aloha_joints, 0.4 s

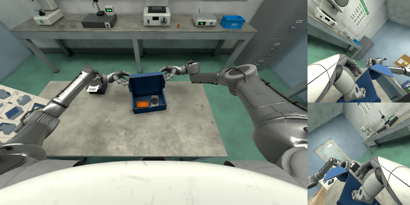R joints 68 35 -109 48 21 69 133, 671 -56 177, -66 71 -25, 74 68 -2, 41, tips 14 22 134, 25 80 135, 7 79 135, -11 44 72. L joints 31 45 -27 85 124 -55 8, 634 163 177, -39 -89 -25, -92 40 2, 42, tips 14 -22 134, 25 -80 136, 6 -80 135, -11 -43 71. Torso joints 791. Base. Head 0 56. Camera 129 1 677, 55 0 -83, 0 -100 0
[0.545, 0.794, -0.465, 1.483, 2.171, -0.957, 0.138, 0.41, 0.014, -0.022, 0.134, 0.025, -0.080, 0.136, 0.006, -0.080, 0.135, -0.011, -0.043, 0.071, 1.190, 0.608, -1.896, 0.838, 0.372, 1.201, 2.316, 0.40, 0.014, 0.022, 0.134, 0.025, 0.080, 0.135, 0.007, 0.079, 0.135, -0.011, 0.044, 0.072, 0.791, 0.000, 0.000, 0.000, 0.001, 0.977]

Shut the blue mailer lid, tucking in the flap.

[0.526, 0.790, -0.479, 1.557, 2.130, -0.889, 0.126, 0.40, 0.014, -0.022, 0.134, 0.025, -0.080, 0.136, 0.007, -0.080, 0.135, -0.011, -0.044, 0.071, 1.186, 0.647, -1.853, 0.968, 0.355, 1.101, 2.233, 0.40, 0.014, 0.022, 0.134, 0.025, 0.079, 0.135, 0.007, 0.079, 0.135, -0.011, 0.044, 0.071, 0.790, 0.000, 0.000, 0.000, 0.000, 0.977]
